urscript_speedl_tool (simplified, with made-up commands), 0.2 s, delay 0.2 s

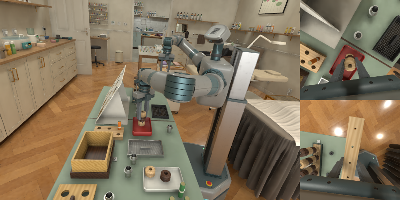R 158 393 1432, 0 100 0, 100 0 7, 50. L -2 517 883, 0 100 0, 73 0 68, 40. Base. Camera 580, 4 42 91, 100 -9 0

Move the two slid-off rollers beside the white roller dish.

right: speedl(in_tool([0.000, 0.000, 0.000, 0.00, 0.00, 0.00]), a=5)
right: rq_move(176)
left: speedl(in_tool([-0.136, -0.106, -0.085, 0.00, 0.00, 0.00]), a=5)
left: rq_move(195)
set_base([0.000, 0.000, 0.00])
